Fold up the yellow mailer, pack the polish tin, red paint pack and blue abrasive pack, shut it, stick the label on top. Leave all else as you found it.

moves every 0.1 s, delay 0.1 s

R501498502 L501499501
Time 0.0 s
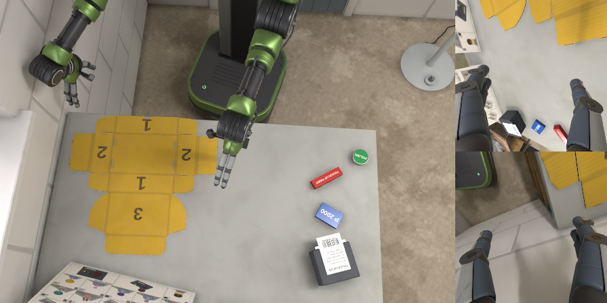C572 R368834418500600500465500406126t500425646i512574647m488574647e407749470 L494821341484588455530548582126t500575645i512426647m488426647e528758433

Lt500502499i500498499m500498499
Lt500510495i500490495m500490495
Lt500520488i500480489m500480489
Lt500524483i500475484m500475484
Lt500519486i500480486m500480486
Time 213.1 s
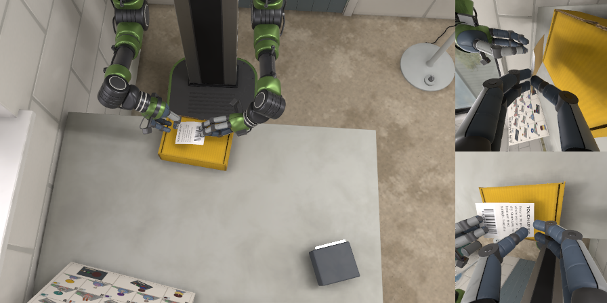C572 R447822375533594490407534513008t500487645i512512647m488512647e415801466 L475823370404523482524597496000t500506645i512492646m488495647e525802467

R499499500502504500500
hold
hold
hold
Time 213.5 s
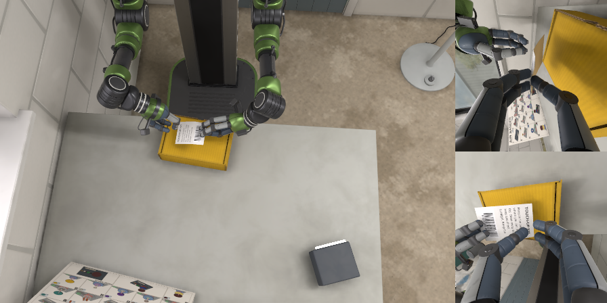C572 R447822375533594491408534517008t500487645i512512647m488512647e415801466 L475823370404523482524597496000t500506645i512492646m488495647e525802467

L501508501499500497500
R501501500 L501516501499500494500
R507510500499500498500 L502520501498500488500
R515519499499500496500 L503518501497500484500
R521527499499500494500 L505515501496500480500
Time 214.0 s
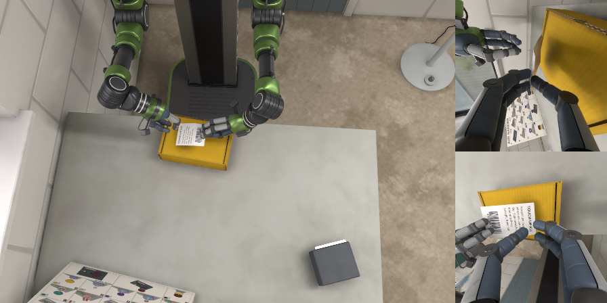C572 R448824375534594490408535516008t500487645i512512647m488512647e415801467 L476828370406530482532595494000t500506645i512492646m488495647e525802468

R523529498499500493500 L505513501496500478500i500508496
R520529498499500494500 L504512500496500478500
R516527499499500495500 L503509500496500480500
R510524499 L502506500497500486500
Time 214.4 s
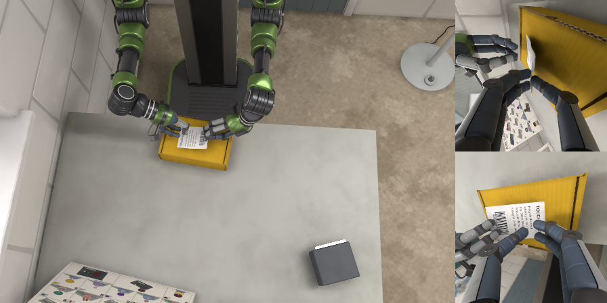C572 R456834374541591490411542516008t500487645i512512647m488512647e415802468 L477833370417552480554583490000t500506645i512493646m488495647e525802468

R505520500
R502513500
R501505501
R501499501
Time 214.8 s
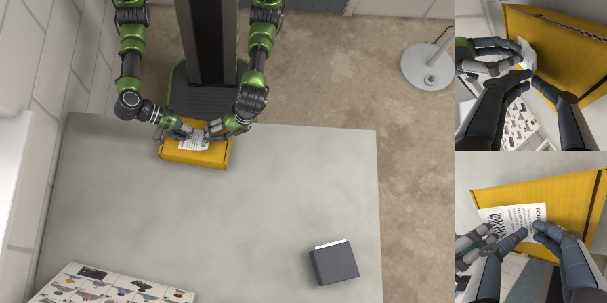C572 R458839373542590489411544516006t500487645i512510646m488509645e415802468 L478834370422559479562578488000t500507645i512494645m488494647e525802468

R504494501i500503501m500504501
R511493499i500504501m500504501 Li500505498m500510495
R518495498m500504501
R517501498i500501500m500501500
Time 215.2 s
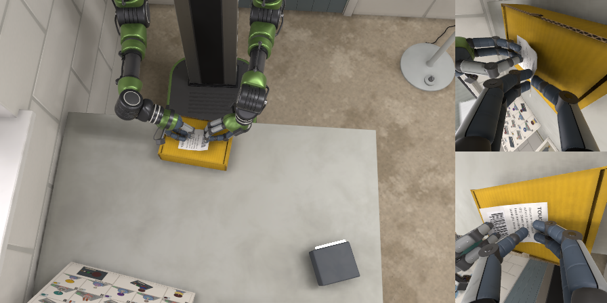C572 R460838373542590489411543516008t500487645i512512647m488512646e416802468 L478835370422559479562578489000t500507645i512493645m488495647e525802468

R510507500i500499500m500499500 Lt500493497i500505498m500507497
R504510501i500499500 Lt500498499i500502499m500502499
R501510501 Lt500501500i500499500m500499500
Lt500502500i500497500m500498500
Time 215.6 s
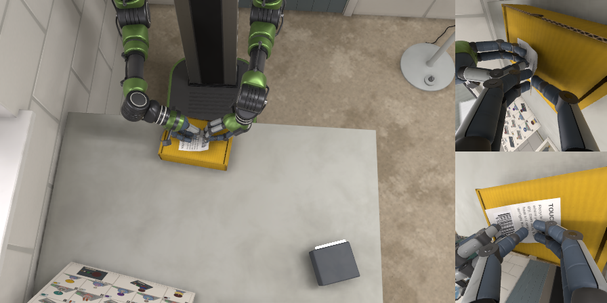C572 R463839372542590489411544516006t500487645i512510645m488510645e416801467 L478834370422559479562578488000t500507646i512494645m488494647e525802468

Rm500503502 L500499500t500503500i500496500m500497500
Ri500506503m500505503 L500498500501500499500t500504500i500495500m500496500
Rm500507504 L500497500501500497500t500512500i500489501m500489500
Ri500509504m500509505 L501496501502500494500t500512499i500492501
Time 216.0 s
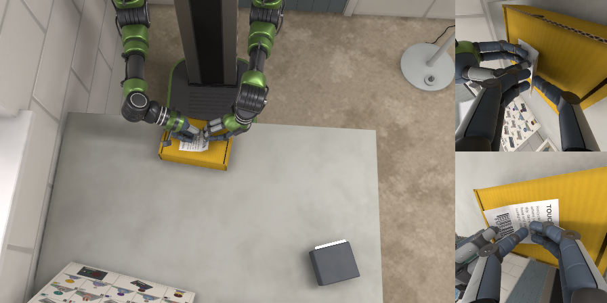C572 R463840372542590489411544516003t500487645i512507644m488506644e416801467 L478834370422559479562577489004t500512646i512489645m488490647e525802467

Ri500510504m500510505 L503496501502500491500t500511499
Ri500511505m500511505 L506497502503500489500t500507499
Ri500512505m500512505 L509498502503500487500t500503499i500499500
R500505502500500500500i500513505m500514506 L512498503503500487500t500501499
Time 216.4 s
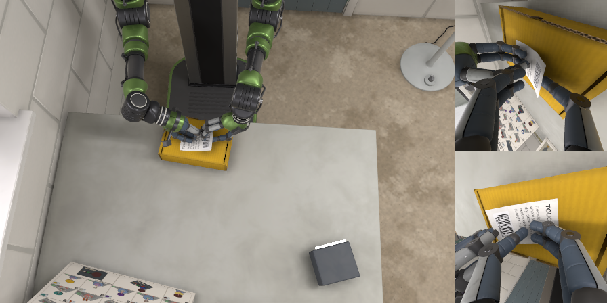C572 R463840372543590489412544516002t500487645i512507645m488506644e416801467 L478834371429568481570571491025t500524645i512483646m488482647e524802465

Ri500515505m500515506 L514499503503500488500t500499500
Ri500516505m500516506 L514498504503500489500t500499500
Ri500517505m500518505 L516498504503500490500t500499500
Ri500517505m500518505 L518497505502500492500t500499500
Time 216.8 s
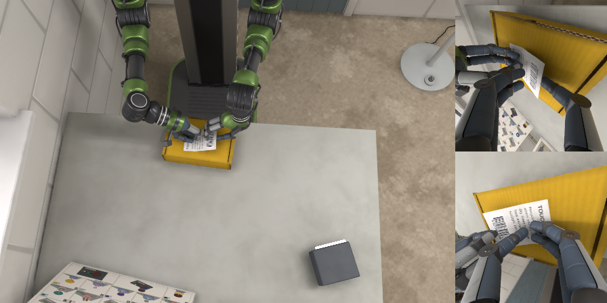C572 R464840372543590488412544515003t500487645i512508645m488507645e416801467 L482834372438577484579561493023t500522645i512482646m488481647e523801463

Ri500518505m500519505 L522496506
Ri500518505m500520505 L532490508499499501500
Ri500519505 L543483511498499507500t500501500
Ri500518505m500520505 L548479513497500512500t500499500
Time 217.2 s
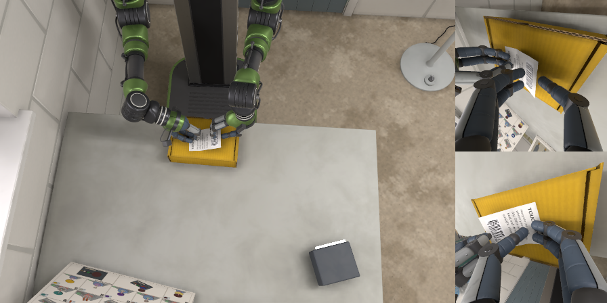C572 R464839372543589488412544515006t500487645i512510646m488509646e416801467 L490832373441579484581559494022t500521645i512482646m488481647e524802466

Ri500518505m500520505 L546480513496500513500
L531486509497500509500
Ri500517505m500519505 L515492505
hold
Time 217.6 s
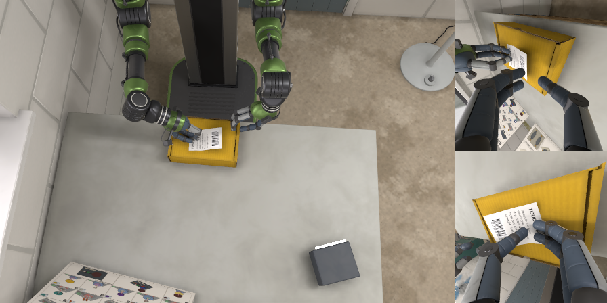C572 R464839372543590488412544515007t500487645i512512646m488511646e416801467 L504826377431570481572569491021t500520645i512482646m488481647e525802471

Rm500520505
L499500500500500500500
hold
Ri500518505
Ri500518505
Ri500518506m500521505
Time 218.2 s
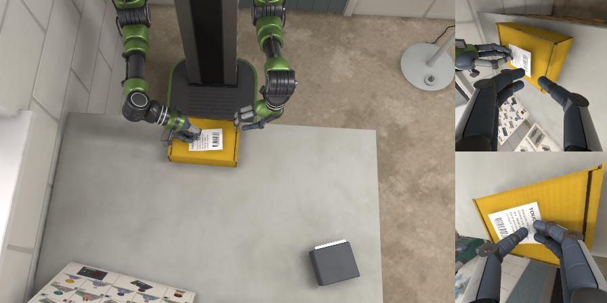C572 R464839372543590488412544515008t500487645i512512646m488511646e416801467 L505826377431570481572569491021t500519645i512482646m488481647e525802471

L498500500
hold
L498501500
Rm500521505
Ri500519505
hold
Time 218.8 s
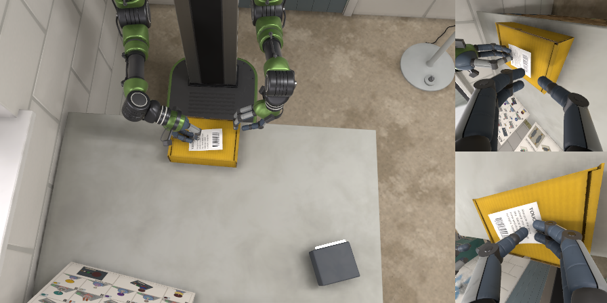C572 R464839372543590488412544515008t500487645i512511647m488512646e416801467 L504826377431570481572569491021t500519645i512482646m488481647e525802471

Rm500521506 L499499500
R498508502 L500496500t500509501i500491501m500491500
R498504502 L503491501499500500500t500515501i500485501m500486500
R498501503i500519505 L506487502498500500500i500486500m500487500
R497498503m500520505 L507485503t500508500
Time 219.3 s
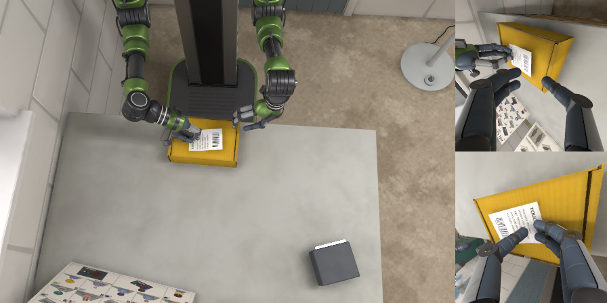C572 R464838372543590488412544515010t500487645i512514648m488514648e416801467 L505824377431570481572569491043t500531646i512471647m488471647e525802471

R502499503501499505500m500518504 L507484503497500500500
R512501502502497513500i500513502m500515503 L507484503
R522503502503494520500i500510501m500512502 L507484504497500500500
R528505503504493524500i500506500m500508501 L508484503497499500500
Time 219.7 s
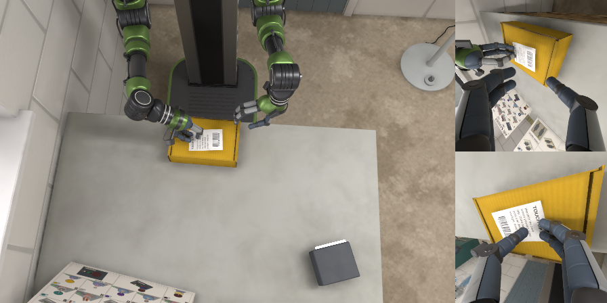C572 R466837372532594491407533513020t500487645i512525650m488524650e417801464 L508818378431569479572568489049t500534646i512467646m488467647e525802471

R526509503503494520500i500500499m500502500 L509484503
R518513502i500495499m500498500 L510484503498500500500
R508514502i500490498m500494499 L509484503498500499500
Ri500488497m500491499 L508484503497500499500
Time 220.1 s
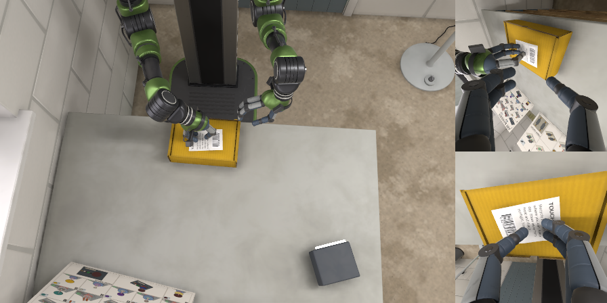C572 R472838372515599495402515509021t500487645i512523649m488527649e421800458 L511813379431569476572568487050t500534646i512467646m488467647e525802470

R501509502500500499500i500490497m500487499 L506487502
R502504502m500486499
R509500501500500499500m500488500 L503497500
R521498499m500492500
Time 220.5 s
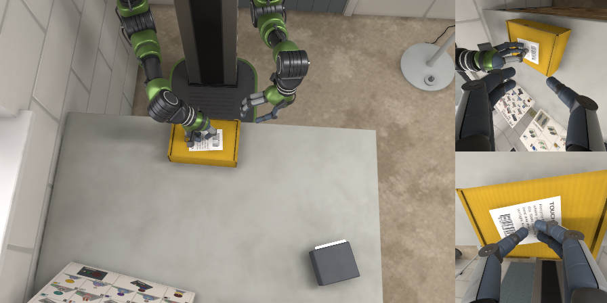C572 R473839372515599495402515509009t500487645i512513646m488514647e421800458 L513810379432569475573567486050t500534646i512467646m488467647e526802470

R525501499i500499500m500494500
R518506500m500498500
R507508501m500502500
Rm500504500
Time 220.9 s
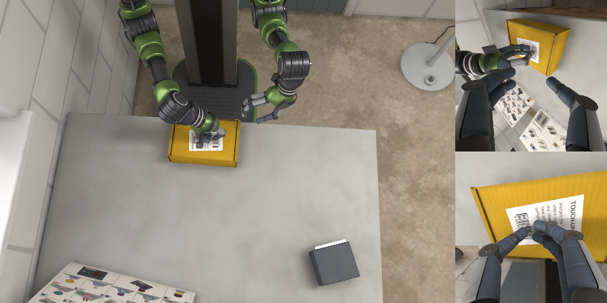C572 R480839372515599495402515509006t500487645i512512646m488508646e423799456 L513810379432569475573567486050t500534646i512467646m488467647e526802470

R499503502m500505500
R500498502i500501502m500506501
R507496496m500506502
R518496487i500502502m500505502
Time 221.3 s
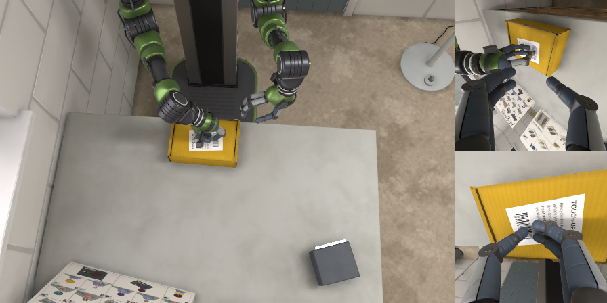C572 R480839372515599495402515509008t500487645i512511646m488512646e423799456 L513810379432569475573567486050t500534646i512467646m488467647e526802470

R522500483m500501501
R516505489m500499500
R507508496i500500499
Rm500499500
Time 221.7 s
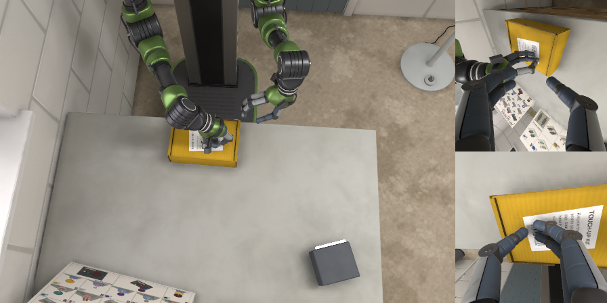C572 R486839367515599495402515509008t500487645i512511646m488512646e426797450 L513810379432569475573567486050t500534646i512467646m488467647e526802470

R500504501
R500499501
R501497510i500502501
R502497525
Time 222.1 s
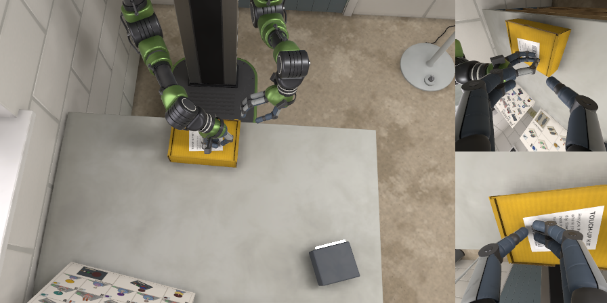C572 R486839367515599495402515509008t500487645i512512646m488511646e426798450 L513810379432569475573567486050t500534646i512467646m488467647e526802470

R502500532m500501501
R501505525
R499507512
Rm500501500
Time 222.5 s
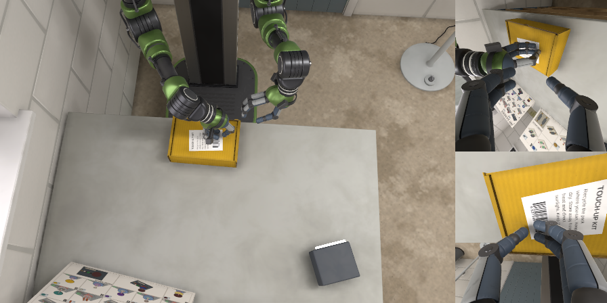C572 R487839375515599494402516509007t500487645i512512646m488510646e424799457 L513809380432569475573567486050t500534646i512467646m488467647e526802470

R499503501i500500501
R500498501i500501501
R495491504t500491500i500512501m500514501
R485484508t500484500i500522501m500523501
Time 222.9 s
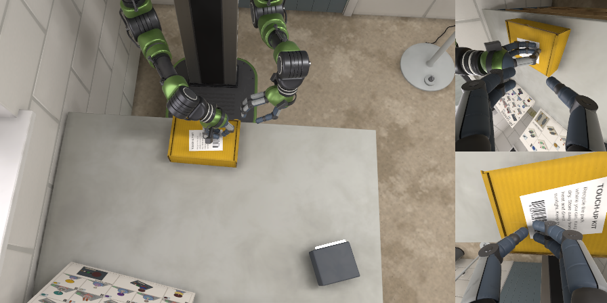C572 R487839376515599495402515509010t500485645i512513646m488513646e424800457 L513810379432569475573567486050t500534646i512467646m488467647e526802470

R475478511i500517500m500517500
R470477513i500509500m500509500
R469476513m500501500
R469477513
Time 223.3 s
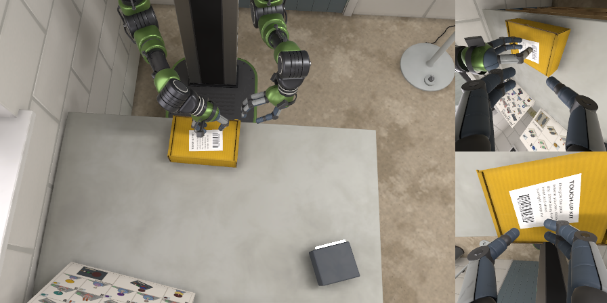C572 R478832380515599495402516509040t500471645i512529647m488529647e421801462 L513810379432569475573567486050t500534646i512467646m488467647e526802470

R470477513
R470477513
R470477513
R470477514
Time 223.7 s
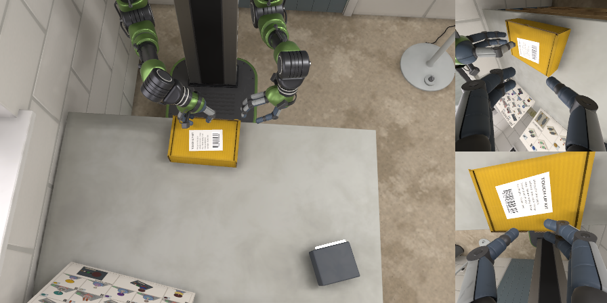C572 R467824384515599495402516509040t500471645i512529647m488528647e418801466 L513810379432569475573567486050t500534646i512467646m488467647e526802470

R470477514
R470476513
R475481511
R485488507
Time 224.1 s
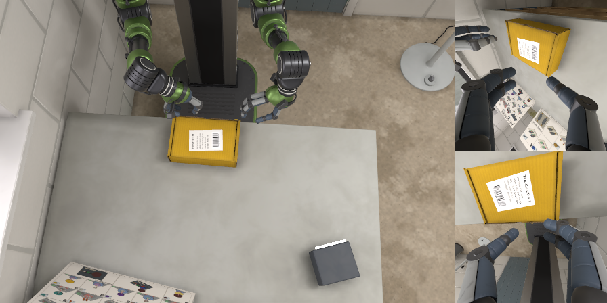C572 R457816388516599495402516509040t500471645i512529647m488528647e417802468 L513810379432569475573567486050t500534646i512467646m488467647e526802470

hold
hold
hold
hold
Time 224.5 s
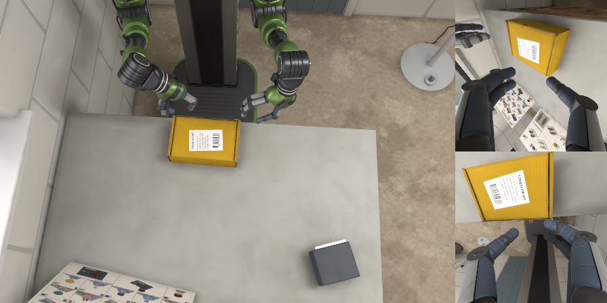C572 R456815388515599495402516509040t500471645i512529647m488528647e416802469 L513810379432569475573567486050t500534646i512467646m488467647e526802470

hold
hold
L500499502
hold
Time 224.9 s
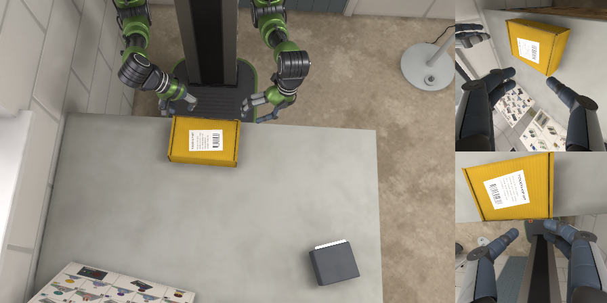C572 R456815388515599495402516509040t500471645i512529647m488528647e416802469 L513810379432569475573567486050t500534646i512467646m488467647e526802470

hold
hold
hold
hold
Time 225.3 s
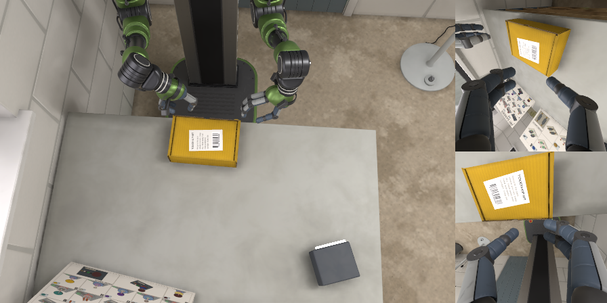C572 R456815388515599495402516509040t500471645i512529647m488528647e416802468 L513810379432569475573567486050t500534646i512467646m488467647e526802470

done
